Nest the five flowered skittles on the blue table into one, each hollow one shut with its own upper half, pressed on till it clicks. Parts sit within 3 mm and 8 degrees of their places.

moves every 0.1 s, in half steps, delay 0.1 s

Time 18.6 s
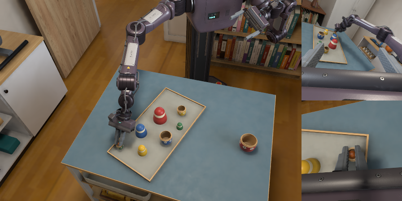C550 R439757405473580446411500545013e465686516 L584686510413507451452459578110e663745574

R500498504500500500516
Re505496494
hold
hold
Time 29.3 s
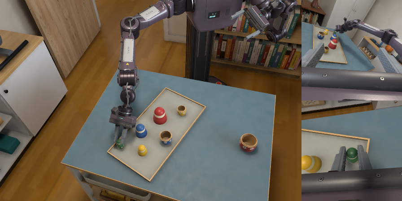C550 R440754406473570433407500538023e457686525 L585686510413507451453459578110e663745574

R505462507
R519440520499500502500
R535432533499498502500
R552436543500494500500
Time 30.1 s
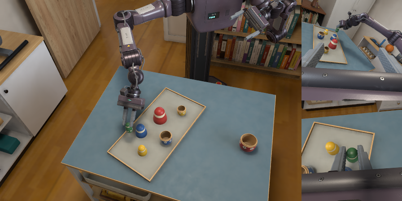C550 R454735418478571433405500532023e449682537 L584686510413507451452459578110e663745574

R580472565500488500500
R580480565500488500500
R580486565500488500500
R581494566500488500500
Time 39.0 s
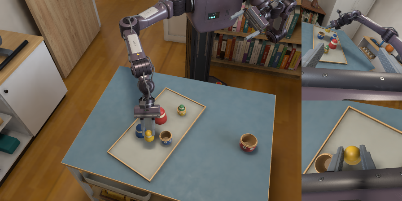C550 R477742409498577437400500503032e457683524 L584686510413507451453459578110e663745574

R570472571
R571478574
R570484576
R570488576
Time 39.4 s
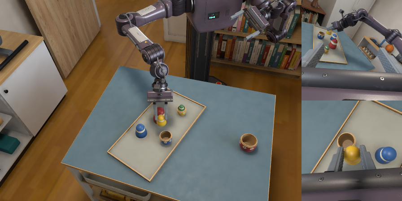C550 R492737425498578437400500503032e453682531 L584686510413507451453459578110e663745574

R571494574e499494502
R567498572e502490496
R560502564500500500500
R550508553
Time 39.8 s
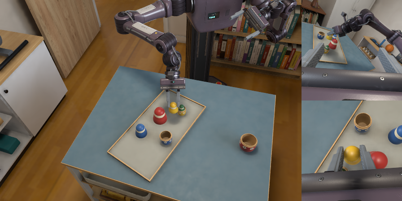C550 R506736441498578437400500503032e451681533 L584686510413507451453459578110e663745574

R535514537
R520514523
R508508511
R503502504
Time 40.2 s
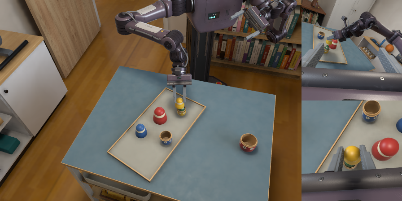C550 R513739447498578437400500503032e452682532 L584686510413507451452459578110e663745574

hold
hold
hold
R501498503
hold
R501500503
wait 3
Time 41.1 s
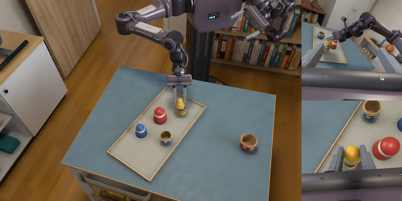C550 R513739447498578437400500503032e452682532 L584686510413507451452459578110e663745574

R506500505509500500500
R513502511518500500500
R514504509518500500500
R509506504513500500500
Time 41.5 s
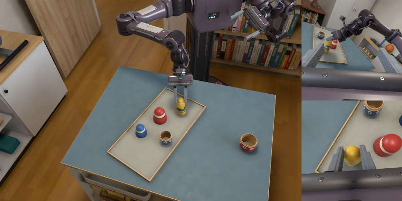C550 R514740448498583444400500503032e454681529 L584686510413507451452459578110e663745574

R505508504509500500500
R503512504
R501518503
R501522503
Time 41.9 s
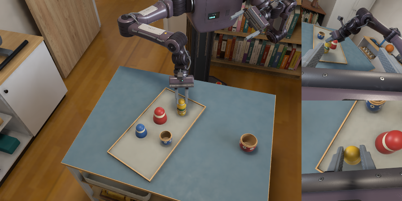C550 R515743449498586449400500503032e456681526 L584686510413507451452459578110e663745574

R501518503
R501512503
R501510503
R501508503
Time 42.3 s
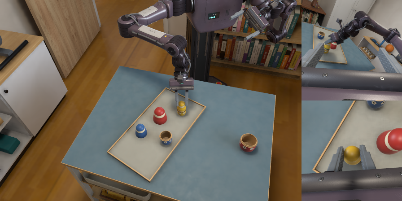C550 R515746449498586449400500503032e456682526 L584686510413507451452459578110e663745574

R500504504
hold
R502498505
R502500505
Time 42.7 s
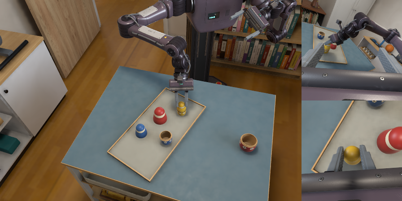C550 R515748449498586449400500503032e455682526 L584686510413507451452459578110e663745574

R502502505496500500500
R502502505491500500500
R501502507487500500500
R501502507482500500500
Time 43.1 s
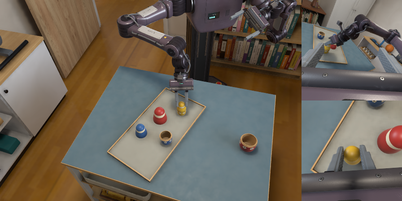C550 R515749450498583445400500503032e455683528 L584686510413507451452459578110e663745574

R501502507484500501500
R502500505488500501500
hold
hold
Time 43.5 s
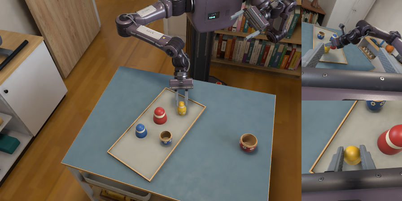C550 R515749451498577437400500503032e452684531 L584686510413507451452459578110e663745574

hold
R501504503
R501510503
R500516504503500499500
R500520504
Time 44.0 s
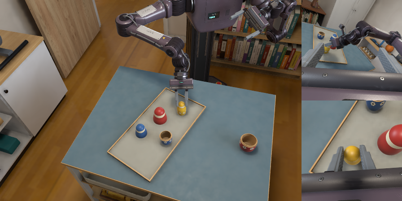C550 R515750451498577436400500504032e452684532 L584686510413507451452459578110e663745574

R499522506506498501500
R499526506
hold
hold
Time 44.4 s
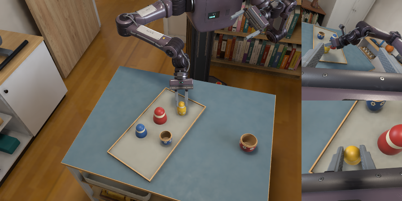C550 R515750451498577436400500503032e452684532 L584686510413507451453459578110e663745574

R500510504504500500500
R499494502503498499500
R499480497
R495468491498500499500
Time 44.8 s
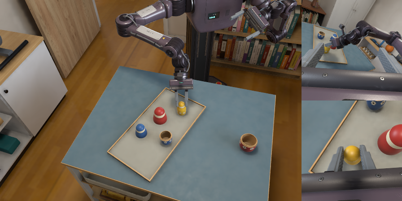C550 R515750450498578437400500503032e452685532 L584686509413507451453459578110e663745574

R487464476
R476464457
R470466439
R466466428
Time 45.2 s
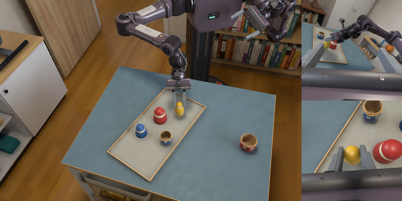C550 R511742443498577437400500503032e452683532 L584686510413507451452459578110e663745574

R465468425
R465470430497500501500e516486477
R469474441e514488476
R475478450
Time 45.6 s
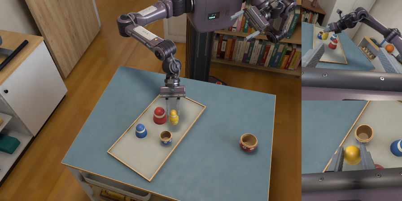C550 R503736426498577436400500503032e455682527 L584686510413507451452459578110e663745574

R483488467
R488490479
R495492491
hold
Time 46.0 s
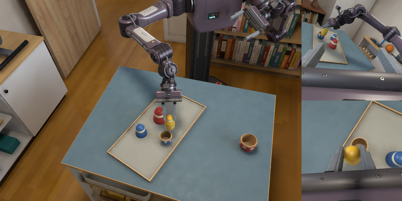C550 R499734419498577436400500503032e457681525 L584686510413507451452459578110e663745574

hold
hold
R495498491
R487500480
R481502471
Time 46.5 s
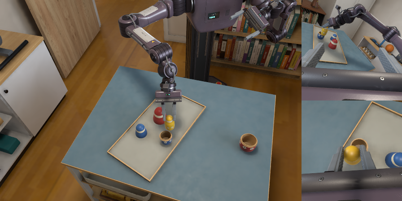C550 R499734418498577436400500503032e457681524 L584686510413507451452459578110e663745574

R478502467
R484502474
R491504487
R499510497
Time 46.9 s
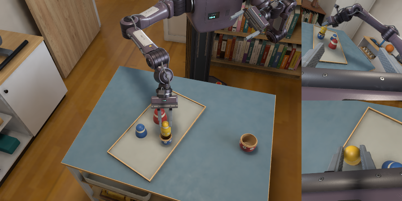C550 R494735412498577436400500503032e459681521 L584686510413507451452459578110e663745574

R501520503
R501534503
R501544503
R501544503
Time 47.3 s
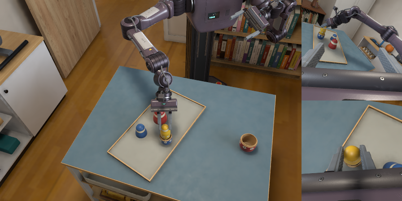C550 R494740411498577436400500503032e460682521 L584686510413507451452459578110e663745574

R501534503
R503520504
R503508504
R503502504
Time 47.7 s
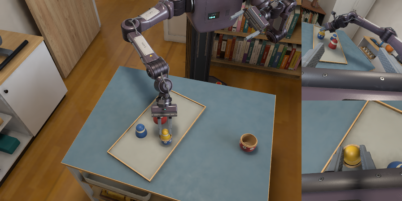C550 R494748410498577436400500503032e460685521 L584686510413507451452459578110e663745574

R501500503
hold
hold
R501498503500500500515
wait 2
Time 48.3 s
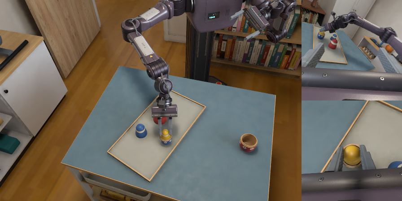C550 R494749411498577436400500503032e460685521 L584686510413507451452459578110e663745574

hold
hold
hold
R501488503
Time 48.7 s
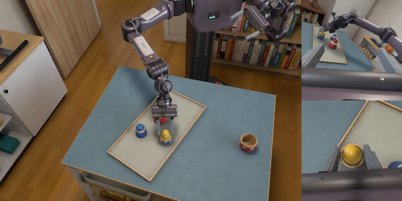C550 R494749411498577436400500503047e460685521 L584686510413507451452459578110e663745574

R501472503
R495460506
R484454515
R465460527496496500516
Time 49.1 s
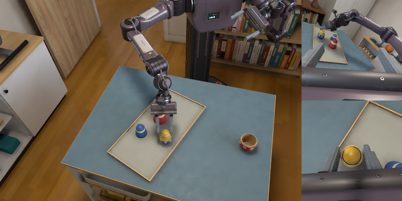C550 R493743411498577436400500503047e459684522 L584686510413507451452459578110e663745574

R443476544491490500500
R425494555487484500500
R418508560485482499500
R423518558487484498500
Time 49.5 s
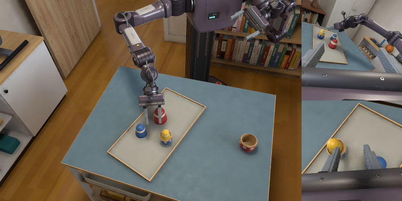C550 R479739421504572430400500494049e450684536 L584686510413507451453459578110e663745574

R434518550489488499500
R448516539493492501500
R465512527
R481506515500498500500
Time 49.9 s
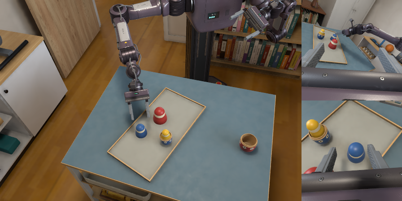C550 R465743431510567426401499486063e443684554 L584686510413507451452459578110e663745574

R492502507
hold
hold
hold
R503504495
